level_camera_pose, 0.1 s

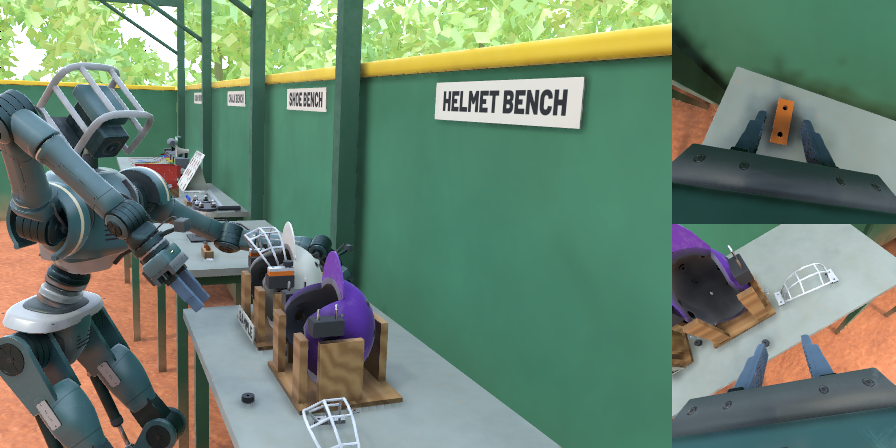R -255 385 1251, 66 75 1, 0 1 -100, 47. L 73 606 2067, 51 82 26, 44 1 -90, 48. Base. Camera 640, 1 18 98, 100 -3 0
R436596563566575501500501400047 L518652767551582526544501410048 B500500500

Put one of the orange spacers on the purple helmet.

L520655767551582526544501410048
